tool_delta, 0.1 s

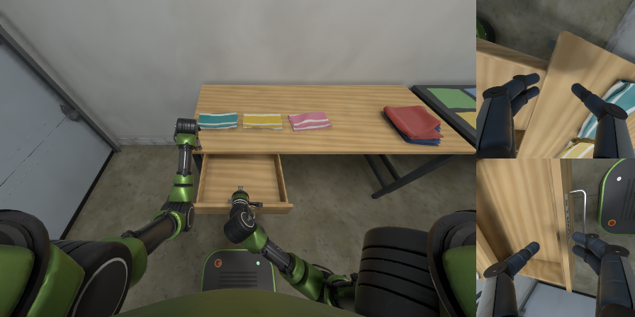R 8 693 255, 0 94 35, -4 35 -94, 50, tips 0 -34 145, 12 33 146, -12 33 146. L -226 665 583, 1 99 16, -27 -15 95, 49, tips 0 34 145, 12 -33 146, -12 -33 147. Base. Head 0 54. Camera 1534, 0 81 58, 100 0 0

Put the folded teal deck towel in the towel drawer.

R485436507491501501499t500500500i500500500m500500500 L503507502500500500501t500500500i500500500m500499500 B500500500 E499500
